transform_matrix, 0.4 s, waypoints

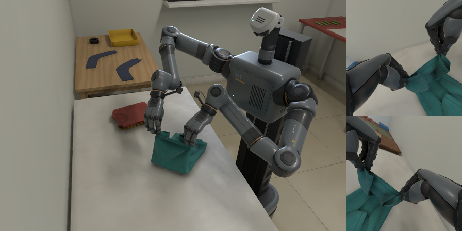R 554 -131 954, 8 18 -98, 86 49 16, 0, tips 15 41 124, 24 48 124, 6 51 125, -13 48 121. L 499 -1 955, 20 -8 -98, -96 -22 -18, 0, tips 16 -37 124, 24 -50 125, 6 -50 125, -13 -48 121. Base. Camera 1088 589 1671, -53 -62 -58, -77 64 2
right matrix: -0.506 0.859 0.077 0.554 0.855 0.487 0.179 -0.131 0.116 0.157 -0.981 0.954; gripper: 0.000; thumb: 0.015 0.041 0.124; index: 0.024 0.048 0.124; middle: 0.006 0.051 0.125; ring: -0.013 0.048 0.121
left matrix: 0.205 -0.958 0.199 0.499 -0.971 -0.224 -0.082 -0.001 0.123 -0.176 -0.977 0.955; gripper: 0.000; thumb: 0.016 -0.037 0.124; index: 0.024 -0.050 0.125; middle: 0.006 -0.050 0.125; ring: -0.013 -0.048 0.121
base: 0.000 0.000 0.000

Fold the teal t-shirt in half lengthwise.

right matrix: -0.505 0.861 0.064 0.554 0.855 0.489 0.173 -0.131 0.118 0.142 -0.983 0.955; thumb: 0.018 0.058 0.119; index: 0.023 0.041 0.121; middle: 0.006 0.046 0.123
left matrix: 0.205 -0.959 0.194 0.499 -0.971 -0.224 -0.080 -0.001 0.120 -0.172 -0.978 0.955; thumb: 0.018 -0.054 0.119; index: 0.023 -0.040 0.121; middle: 0.006 -0.046 0.123; ring: -0.012 -0.048 0.121
base: -0.010 0.000 -0.005
